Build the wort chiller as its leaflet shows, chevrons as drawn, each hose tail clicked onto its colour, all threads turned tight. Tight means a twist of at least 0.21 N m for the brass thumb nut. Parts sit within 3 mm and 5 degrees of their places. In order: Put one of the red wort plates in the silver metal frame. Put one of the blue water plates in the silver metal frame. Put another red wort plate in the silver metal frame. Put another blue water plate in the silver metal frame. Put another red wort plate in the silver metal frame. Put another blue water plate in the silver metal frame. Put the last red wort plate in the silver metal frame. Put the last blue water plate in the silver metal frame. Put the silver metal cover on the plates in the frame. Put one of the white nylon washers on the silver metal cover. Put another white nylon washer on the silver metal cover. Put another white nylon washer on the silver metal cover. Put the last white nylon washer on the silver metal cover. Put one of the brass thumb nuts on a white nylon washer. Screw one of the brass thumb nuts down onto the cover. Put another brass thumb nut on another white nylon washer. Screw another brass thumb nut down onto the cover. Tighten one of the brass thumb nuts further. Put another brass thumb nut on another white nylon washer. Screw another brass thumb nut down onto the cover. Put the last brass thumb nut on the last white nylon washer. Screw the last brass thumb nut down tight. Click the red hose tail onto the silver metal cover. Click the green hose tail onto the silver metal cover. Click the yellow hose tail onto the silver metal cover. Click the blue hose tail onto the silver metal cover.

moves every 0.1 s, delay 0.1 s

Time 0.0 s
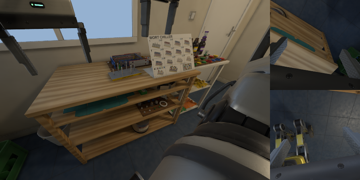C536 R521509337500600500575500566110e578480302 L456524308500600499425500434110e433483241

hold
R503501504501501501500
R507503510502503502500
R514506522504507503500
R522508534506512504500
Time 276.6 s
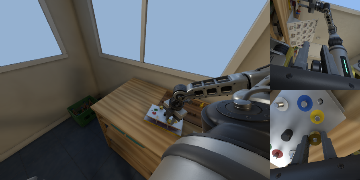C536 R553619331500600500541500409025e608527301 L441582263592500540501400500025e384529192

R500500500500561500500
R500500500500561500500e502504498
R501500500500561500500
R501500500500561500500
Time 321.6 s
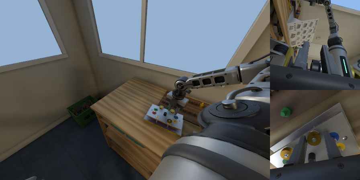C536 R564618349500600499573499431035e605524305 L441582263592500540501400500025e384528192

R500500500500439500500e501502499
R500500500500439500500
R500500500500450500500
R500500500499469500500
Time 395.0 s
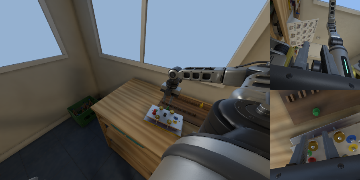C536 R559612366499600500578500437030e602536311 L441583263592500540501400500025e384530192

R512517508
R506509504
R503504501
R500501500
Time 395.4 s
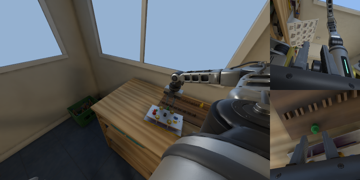C536 R566619369500600499578500437030e600536313 L441583263592500540501400500025e384530192

hold
hold
R498504499500500500494
R497510498
R498517498
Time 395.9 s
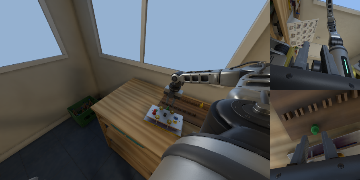C536 R566620369500600500578500437024e600536313 L441583263592500540501400500025e384530192

R499521499
R500520500
R500516500
R500509500
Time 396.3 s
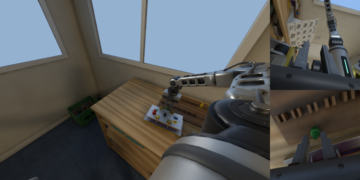C536 R565628369500600500578500437024e598537316 L441583263592500540501400500025e384530192

R500504500
hold
hold
hold
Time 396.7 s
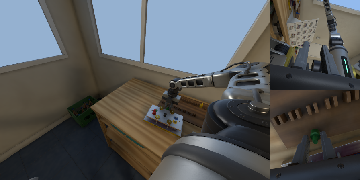C536 R565631369500600500578500437024e597537317 L441583263592500540501400500025e384530192

R500500500500500500476
hold
hold
hold
R500497500
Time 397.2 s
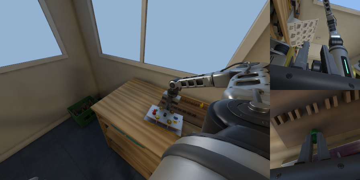C536 R565631369500600500578500437010e597537317 L441583263592500540501400500025e384530192

R500491500
R498479500
R496465498
R489456494
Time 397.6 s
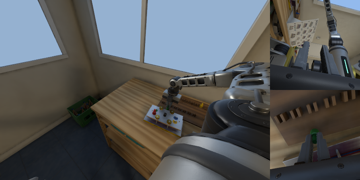C536 R565626369500600500578500437010e599536315 L441583263592500540501400500025e384530192

R478454489
R467459485
R459468481
R456480480500500500500
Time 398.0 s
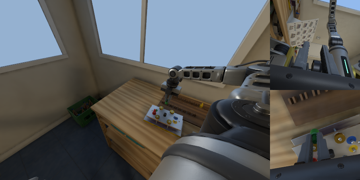C536 R556608365500600500578500437010e602535312 L441583263592500540501400500025e384530192

R458494481
R468505486
R482510492
R494509497
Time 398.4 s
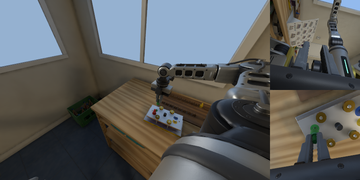C536 R539604357500600501578500437010e598535317 L441583263592500540501400500025e384530192

R499505499
hold
R500500500
hold
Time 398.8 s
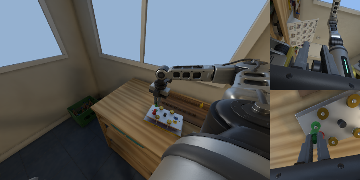C536 R538606356500600500578500437010e597536318 L441583263592500540501400500025e384530192

R500501500
R501503500
R501507499
R501512499
R501514499
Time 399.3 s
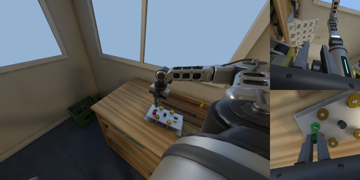C536 R538608356500600500578500437010e597536318 L441583263592500540501400500025e384530192

R501512500
R501510500
R500508500
R500508500
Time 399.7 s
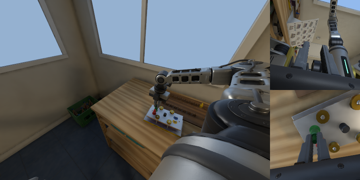C536 R538613356500600500578500437010e596536318 L441583263592500540501400500025e384530192

R500508500
R500507500
R500504500
R500502500
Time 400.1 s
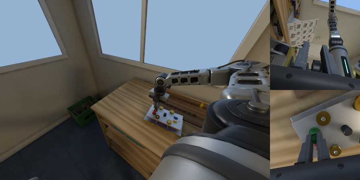C536 R538616356500600500578500437010e595537319 L441583263592500540501400500025e384530192

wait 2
R500504500
R500506500
R500509500
R500512500
R500513499
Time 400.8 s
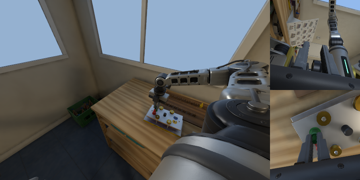C536 R538616357500600501578501437010e595537320 L441583263592500540501400499025e384530193

R501514500499500500500
hold
R501513499
R500509499
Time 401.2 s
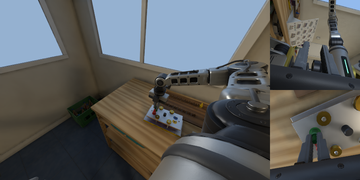C536 R538617357500600501578501437010e595537320 L441583263592500540501400499025e384530193

R500504499
R500500499
R500497499
R500496500
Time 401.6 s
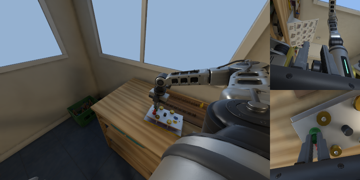C536 R538616356500600500578500437010e595537319 L441583263592500540501400500025e384530192

hold
hold
R500496500500500500512
hold
hold
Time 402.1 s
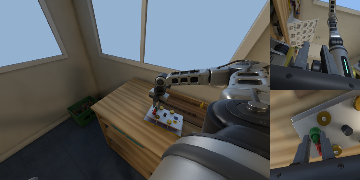C536 R538616356500600500578500437022e595537319 L441583263592500540501400500025e384530192

hold
R500497500
R501490499
R510484502500502499508
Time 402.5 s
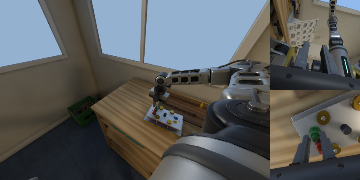C536 R538614356500600500578500437022e596536319 L441583263592500540501400500025e384530192

R525482506501506499500e515498484
R541486509502509499500e520499476 Le499501499
R551493510502510498500
R556500512502511497500
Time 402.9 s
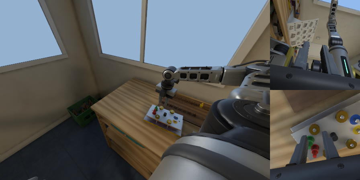C536 R548608358501600501573500431030e601535312 L442583263592500540501400500025e384530192

R558506513502511497500
R557507513502511497500
R557509512502512497500
R556510512502512497500e506501489
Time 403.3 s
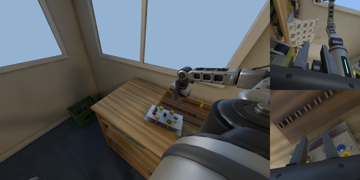C536 R575610364506600504559500419030e607534303 L441583263592500540501400500025e384530192

R557510512502511497500 Le500499501
R557509512502511497500
R557509512502511496500
R556510512502511496500
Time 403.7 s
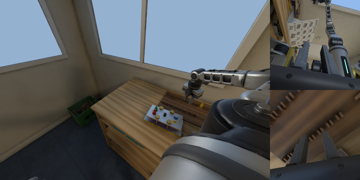C536 R600614369511599505544500410030e609534300 L441583263592500540501400500025e384530192

R556510512502511496500
R553509511501511497500
R547508510501510497500
R536506509501507498500
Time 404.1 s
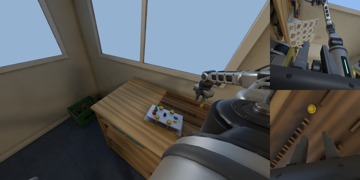C536 R623618373516599504529499404030e606535304 L441583263592500540501400500025e384530192

R524504506501505498500
R513502504
hold
R501500500
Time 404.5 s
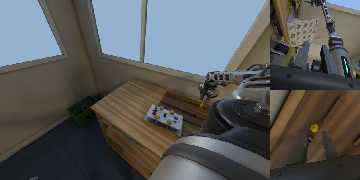C536 R633619376518598504523500403030e603536310 L441583263592500540501400500025e384530192

hold
hold
R501505501500500500494
R503511502
R504517503
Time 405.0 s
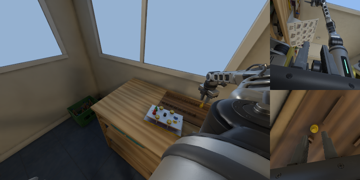C536 R633620376518598504523500403024e602537311 L441583263592500540501400500025e384530192

R504521502
R504519501
R503514501
R502508501
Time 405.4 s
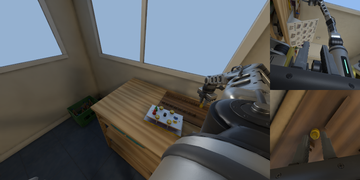C536 R635628376518598504523500403024e597539317 L441583263592500540501400500025e384530192

R501504501
R501502500
hold
hold
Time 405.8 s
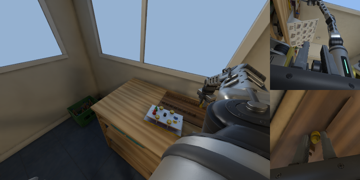C536 R635630377518598504523500403024e594540320 L441583263592500540501400500025e384530192

hold
R500500500500500500476
hold
hold
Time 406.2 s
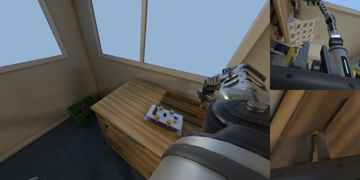C536 R635630377519598504522500403010e594540320 L441583263592500540501400500025e384530192

hold
R500498500
R500492500
R498481498
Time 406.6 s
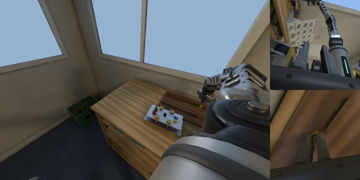C536 R635630377519598504523500403010e595540320 L441583263592500540501400500025e384530192

R494469496
R486466491
R474472483
R463479477e515474472
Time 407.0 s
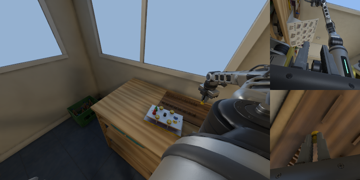C536 R631618374518598505523501403010e604536309 L441583263592500540501400500025e384530192

R456483473
R451486470
R451486470
R452487470
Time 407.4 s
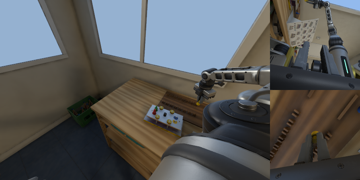C536 R612610363519598505523501403010e610526296 L441583263592500540501400500025e384530192

R452487469
R451488469e503494488
R451489469e502497492
R451491469e500499498
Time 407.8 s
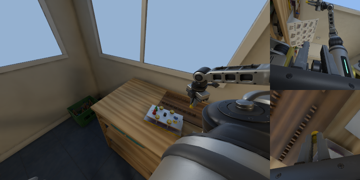C536 R591604351519598506523501403010e612522289 L441583263592500540501400500025e384530192

R451495469e499500503
R452499470
R458505474
R467510479
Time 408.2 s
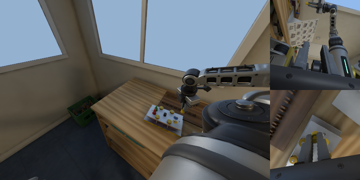C536 R571602338519598505523501403010e611522290 L441583263592500540501400500025e384530192

R479511486
R489509492
hold
hold
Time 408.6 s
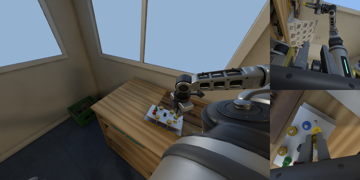C536 R563606333519598504523500403010e610523295 L441583263592500540501400500025e384530192

hold
hold
R500502500
R500505500
R501510500
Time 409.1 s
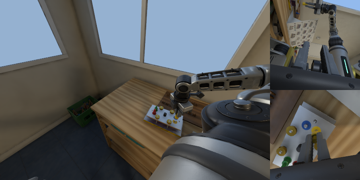C536 R563606333518598504523500403010e609523296 L441583263592500540501400500025e384530192

R501513500
R501513500
R501511500
R500510500
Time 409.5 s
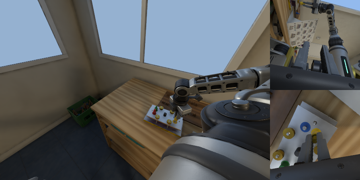C536 R564611333519598504523500403010e609524298 L441583263592500540501400500025e384530192

R500508500
R500508500
R500507500
R500505500
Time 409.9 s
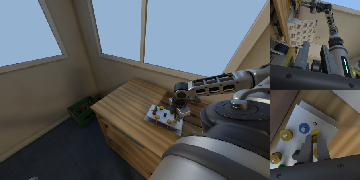C536 R564615333519598504523500403010e608525300 L441583263592500540501400500025e384530192

R500503500
hold
hold
R500504500500500500511
hold
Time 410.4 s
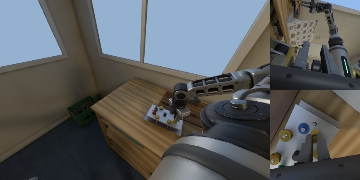C536 R564615333519598505523500403010e608525301 L441583263592500540501400500025e384530192

hold
hold
R500499500499500503500
R499499500497500509500
